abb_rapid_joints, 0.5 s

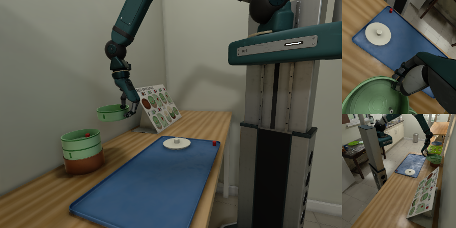R joints 45 55 92 39 -155, 408 -393 192, 14 -50 -85, -31 79 -52, 4, tips 15 37 123, 23 55 125, 6 56 125. Torso joints 876. Base. Camera 718 252 327, -64 -74 -22, -75 66 -5
MoveAbsJ [45.4,54.9,91.8,39.4,-155.1], vmax, fine, tool0;
g_MoveTo 3.7;
Set_thumb [14.6,37.0,123.3];
Set_index [23.3,55.0,124.9];
Set_middle [5.9,56.4,124.8];
Set_torso [875.6];
Set_base [0.0,0.0,0.0];

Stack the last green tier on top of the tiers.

MoveAbsJ [36.8,64.9,69.9,52.0,-153.5], vmax, fine, tool0;
g_MoveTo 0.0;
Set_thumb [15.1,40.6,122.3];
Set_index [23.3,53.4,124.3];
Set_middle [5.8,54.4,124.0];
Set_base [0.1,0.0,0.0];
